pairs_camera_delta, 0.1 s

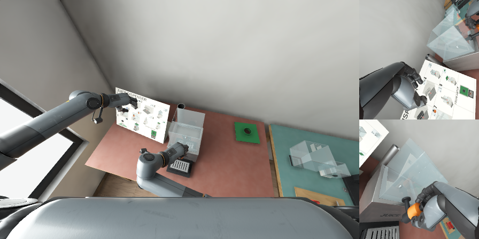R 3 180 652, 32 47 82, 71 -70 13, 33, tips 16 21 123, 26 70 125, 6 71 124, -13 42 57. L -267 -61 676, 7 28 96, -87 49 -8, 30, tips 16 -23 123, 26 -70 125, 6 -70 125, -13 -40 66. Base. Head 0 55. Camera 842, 0 -57 -82

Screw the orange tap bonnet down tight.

R: position x=+0 y=+0 z=+0 rotation rx=+0.1 ry=-0.1 rz=-0.2 grip=-15 thumb thumb_x=+2 thumb_y=+13 thumb_z=-2 index index_x=+0 index_y=-6 index_z=-1 middle middle_x=+0 middle_y=-5 middle_z=-1 ring ring_x=+0 ring_y=+1 ring_z=+0 | L: position x=+0 y=+0 z=+0 grip=+1 thumb thumb_x=+0 thumb_y=+0 thumb_z=+0 index index_x=+0 index_y=+0 index_z=+0 ring ring_x=+0 ring_y=-1 ring_z=-1 | base forward=+0 left=+0 turn_left=+0.0
